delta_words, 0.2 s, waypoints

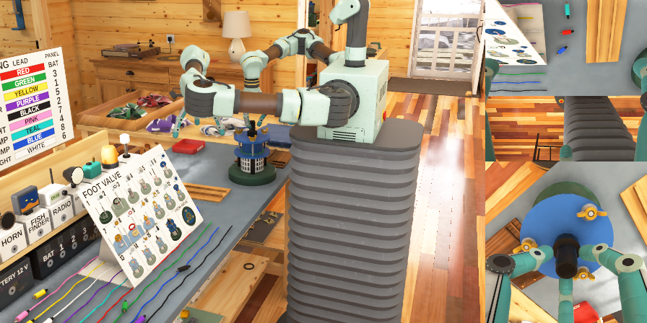R 31 590 1935, 0 100 0, -100 0 -4, 36, tips 0 -26 147, 23 13 147, -23 13 146. L -156 518 1630, 0 100 0, -13 0 99, 142, tips 0 88 144, 76 -44 143, -76 -44 143. Base. Camera 1601, 0 36 93, 100 1 0

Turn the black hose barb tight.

R up 1 near 2 cw 1 close 17t500513500i489494500m510495501 L right 1 tipaway 0t500501500i500501501m500500500 B499499500
